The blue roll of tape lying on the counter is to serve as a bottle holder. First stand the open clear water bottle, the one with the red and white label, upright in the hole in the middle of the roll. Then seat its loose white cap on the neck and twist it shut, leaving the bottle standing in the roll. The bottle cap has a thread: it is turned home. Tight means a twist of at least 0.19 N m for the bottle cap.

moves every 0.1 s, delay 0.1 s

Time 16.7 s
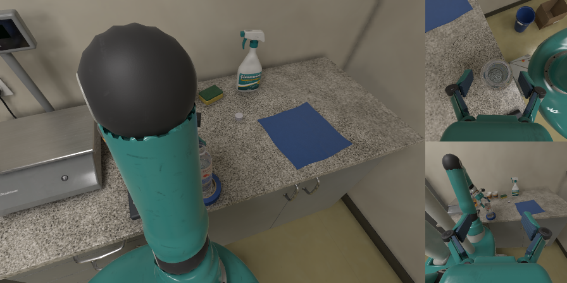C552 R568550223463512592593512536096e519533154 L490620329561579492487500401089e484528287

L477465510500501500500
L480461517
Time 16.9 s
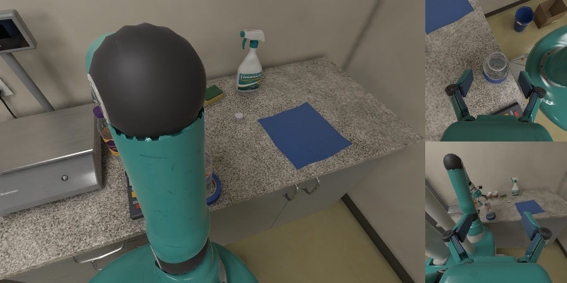C552 R568550223463512592593512536096e519533154 L484613330561579491486500401089e486528287

L496468527500502502500
L515480537500503504500
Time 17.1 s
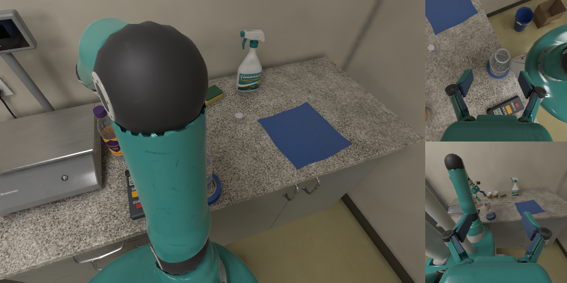C552 R568550223463512592593512536096e520533154 L481605335560579491485500401089e487529288

L529490542501504504500
L535497543501503504500
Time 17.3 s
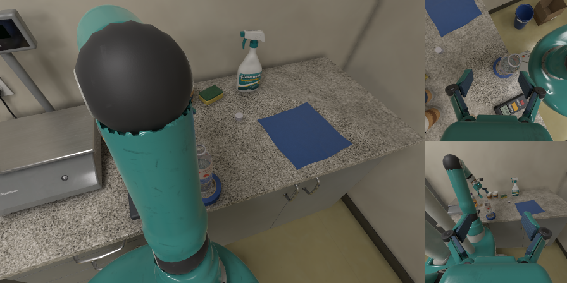C552 R568550223463512592593512536096e520533155 L485601343557582489482499402088e483529288

L536502542502502505500
L536505542502503504500
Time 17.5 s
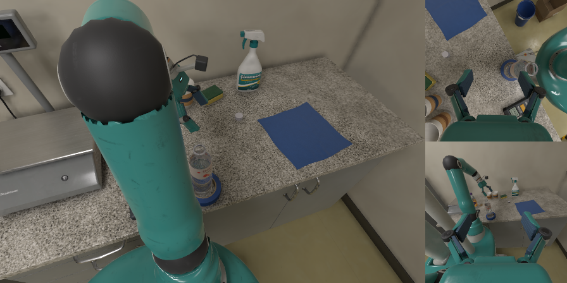C552 R568550223463512592593512536096e519533154 L493602353553584488480499402088e478529292

L534510542502503504500
L532515543502502505474
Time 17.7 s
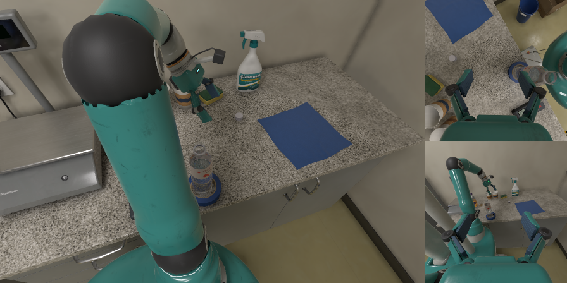C552 R568550223463512592593512535096e519533155 L501603362550586487477499403088e475531298

L530520542503502507500
L527525541504502509500
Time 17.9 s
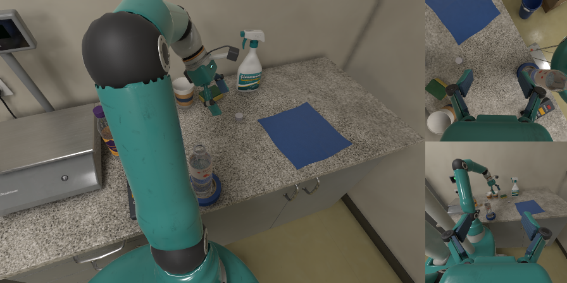C552 R568550223463512592593512535096e519533154 L507607371545588487475499403088e475534307

L524529539504501511500
L521533538504501512500
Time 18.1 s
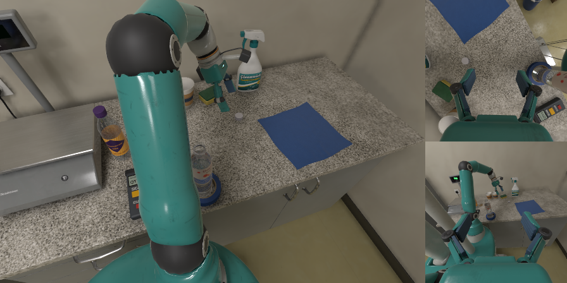C552 R568550223463512592593512535096e519533154 L513613380538592489473499404075e477538316

L519537537505501513500
L516540535505502513500
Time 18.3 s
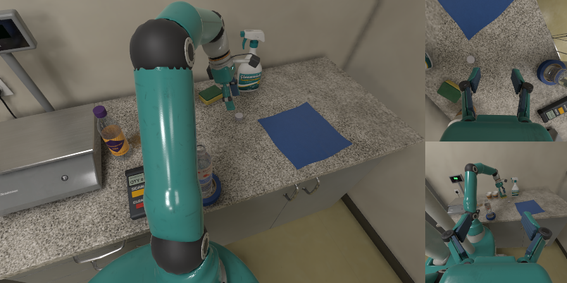C552 R568550223463512592593512535096e519533154 L517621388529595491472499404063e481543325

L515540533505502512500
L514539532505501512500
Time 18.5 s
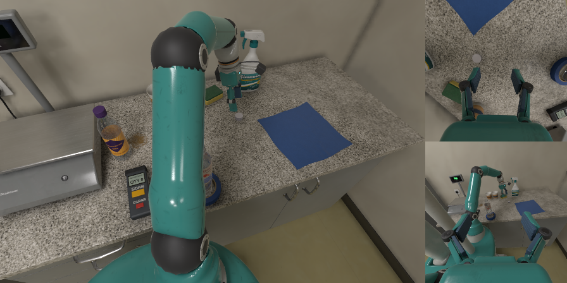C552 R568550223463512592593512535096e519533154 L520630395519598493471499404063e486549332

L512534528505501511500
L510529524504501509500
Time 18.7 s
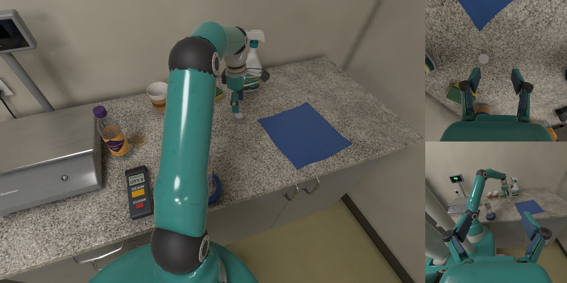C552 R568550223463512592593512535096e519533154 L523638402510599496470499405063e491556339

L508522518503501507500
L505515512503501505500
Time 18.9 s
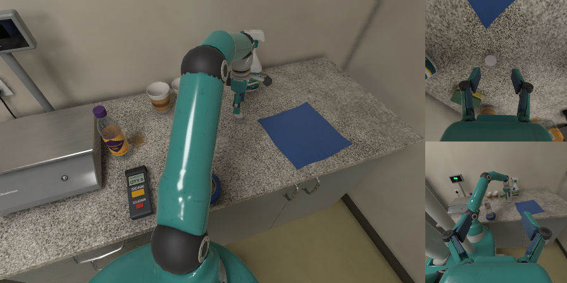C552 R568550223463512592593512535096e519533154 L525644407503600498469499405063e495563344

L503508506
L501503503
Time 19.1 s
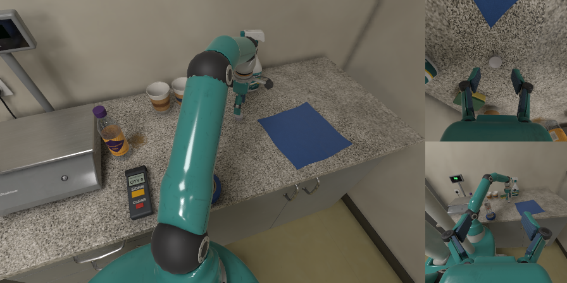C552 R568550223463512592593512535096e519533154 L526647409500600500469500405063e498567346

hold
L500499501
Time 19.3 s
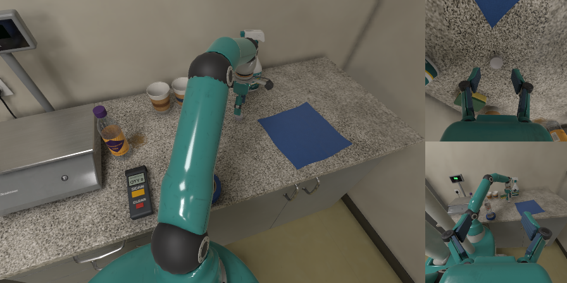C552 R568550223463512592593512536096e519533154 L526648410500600500469500405063e498568347

hold
hold
hold
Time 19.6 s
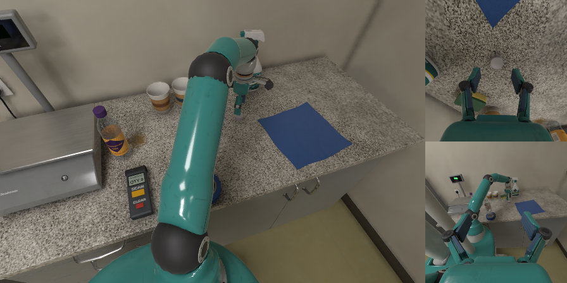C552 R568550223463512592593512536096e519533154 L526648410500600500469500405063e498568347

hold
L500507500
L500515500
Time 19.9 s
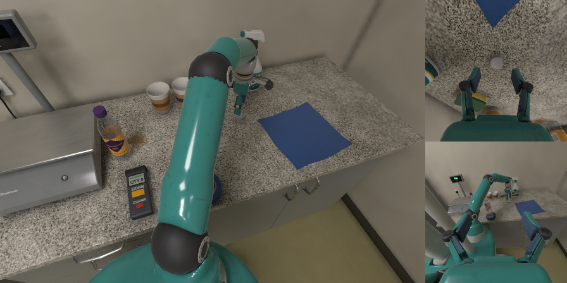C552 R568550223463512592593512536096e519533154 L526648410500600500469500405063e498568346

L500520499
L500520499500500501460
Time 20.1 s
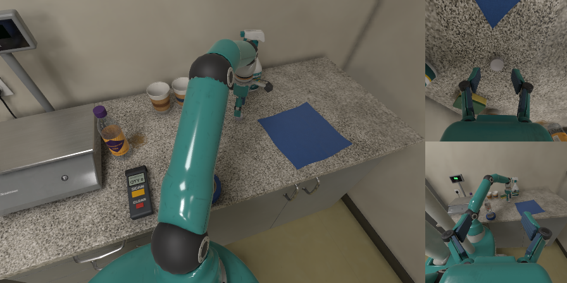C552 R568550223463512592593512536096e519533154 L526651410500600500469500405063e499569347

L500516499500500501460
L500511500500500500460
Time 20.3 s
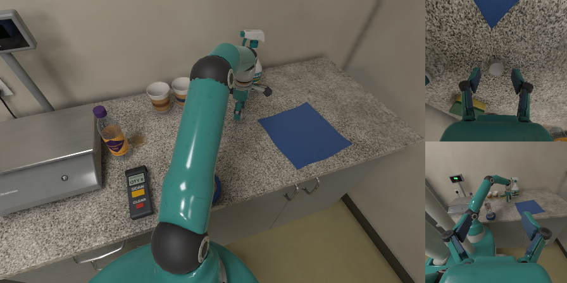C552 R568550223463512592593512536096e519533154 L526656410500600500469500405062e499571348

L500505500500500500464
hold
